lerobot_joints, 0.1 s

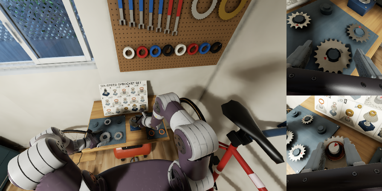R joints -10 24 63 85 142 49 5, 483 -12 115, 59 57 -57, 70 -72 1, 43. L joints 39 36 78 54 -100 -56 -167, 414 239 33, 48 -66 -58, -81 -59 -1, 94. Torso joints 855. Base. Camera 23 -11 845, 69 -10 -71, -15 -99 0
{"right_j1.pos": -9.6, "right_j2.pos": 24.1, "right_j3.pos": 63.2, "right_j4.pos": 85.4, "right_j5.pos": 142.3, "right_j6.pos": 49.2, "right_j7.pos": 4.9, "right_grip.pos": 45, "left_j1.pos": 38.7, "left_j2.pos": 36.3, "left_j3.pos": 77.8, "left_j4.pos": 54.3, "left_j5.pos": -100.2, "left_j6.pos": -56.0, "left_j7.pos": -166.7, "left_grip.pos": 100, "t1.pos": 854.9, "forward.pos": 0.0, "left.pos": 0.0, "turn_left.pos": 0.0}

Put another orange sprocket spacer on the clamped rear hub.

{"right_j1.pos": -9.7, "right_j2.pos": 25.3, "right_j3.pos": 63.5, "right_j4.pos": 84.4, "right_j5.pos": 142.6, "right_j6.pos": 49.6, "right_j7.pos": 4.5, "right_grip.pos": 39, "left_j1.pos": 38.4, "left_j2.pos": 36.8, "left_j3.pos": 77.8, "left_j4.pos": 53.9, "left_j5.pos": -99.8, "left_j6.pos": -55.9, "left_j7.pos": -166.9, "left_grip.pos": 100, "t1.pos": 854.9, "forward.pos": 0.0, "left.pos": 0.0, "turn_left.pos": 0.0}
